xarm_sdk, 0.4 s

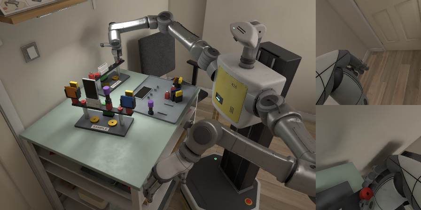R 501 -767 138, 1 0 -100, -31 -95 0, 23, tips 15 31 133, 26 70 135, 5 71 135, -10 44 64. L 605 338 232, 0 0 -100, -100 0 0, 104, tips 9 10 133, 25 -112 135, 6 -113 135, -11 -113 131. Base. Camera 784 714 872, -30 -74 -61, -93 38 0
right.set_servo_cartesian([500.7, -767.0, 138.0, -179.9, -0.3, -18.0])
right.set_gripper_position(187)
right.move_thumb(15.5, 31.2, 133.2)
right.move_index(26.2, 69.6, 134.6)
right.move_middle(5.3, 70.7, 134.9)
right.move_ring(-10.4, 43.8, 64.3)
left.set_servo_cartesian([605.2, 338.5, 232.1, 179.8, 0.1, -90.0])
left.set_gripper_position(850)
left.move_thumb(8.8, 9.9, 133.1)
left.move_index(24.9, -112.4, 134.9)
left.move_middle(6.5, -112.6, 135.3)
left.move_ring(-11.3, -113.2, 131.3)
base.move(0.0, 0.0, 0.0)

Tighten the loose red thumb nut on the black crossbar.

right.set_servo_cartesian([499.7, -767.3, 138.5, -179.8, -0.1, 21.8])
right.set_gripper_position(236)
right.move_thumb(14.9, 27.9, 133.3)
right.move_index(26.0, 72.6, 134.5)
right.move_middle(5.7, 73.4, 135.0)
right.move_ring(-10.4, 43.5, 68.1)
left.set_servo_cartesian([603.0, 338.4, 233.5, 179.9, 0.1, -90.0])
base.move(0.0, 0.1, 0.0)
